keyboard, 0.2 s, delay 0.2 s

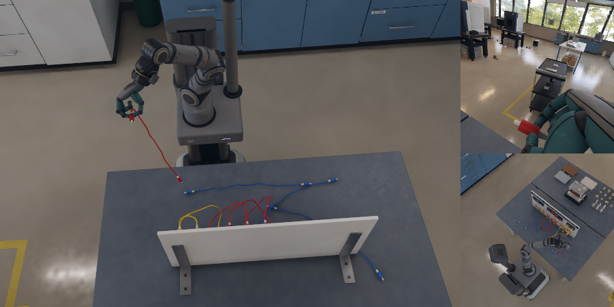R -340 1032 799, 8 83 -55, -99 0 -14, 3, tips 15 27 90, 15 47 92, 6 38 53. Base. Camera 1574, -3 84 54, 100 3 0

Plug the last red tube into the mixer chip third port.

> a1 x2
